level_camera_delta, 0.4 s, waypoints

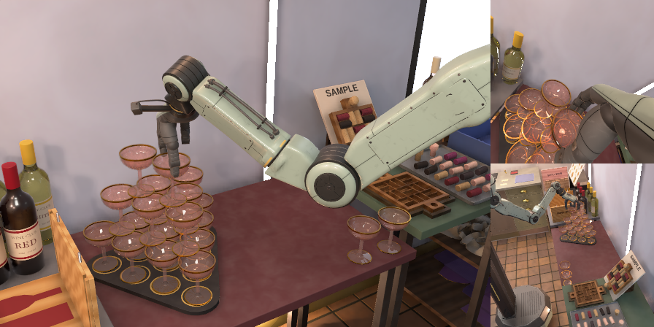R -161 557 1126, 0 100 0, -26 0 97, 86, tips 20 4 149, 30 108 150, 9 109 150, -13 49 75. Base. Camera 1638, 1 45 89, 100 -2 0

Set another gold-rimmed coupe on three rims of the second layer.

R542488516500499500508t500496500i500505500m500504500r500500503 B500500500
